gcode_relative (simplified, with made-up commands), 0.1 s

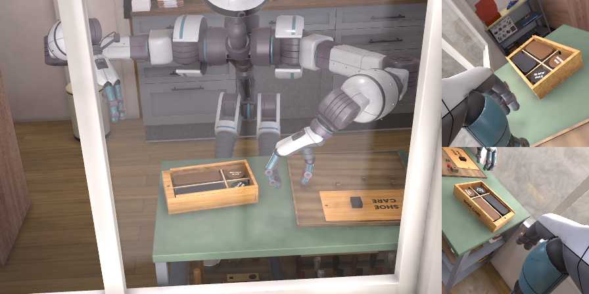R 601 -350 206, -1 0 -100, 82 57 0, 119, tips 21 -14 152, 30 130 154, 6 130 155. L 836 232 108, 2 -2 -100, -19 98 -3, 54, tips 22 -21 153, 30 -93 155, 6 -97 155. Camera 2318 293 1002, -87 -15 -47, -15 99 -4

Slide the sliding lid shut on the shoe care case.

T1 G91 G1 X-0.1 Y0.0 Z0.0
T2 G91 G1 X-3.7 Y23.8 Z0.7 A0.2 B0.5 C-0.5 S46.5
T2 M100 (thumb) 0.0 3.1 0.0
T2 M100 (index) 0.0 2.6 0.0
T2 M100 (middle) 0.0 -1.5 0.0
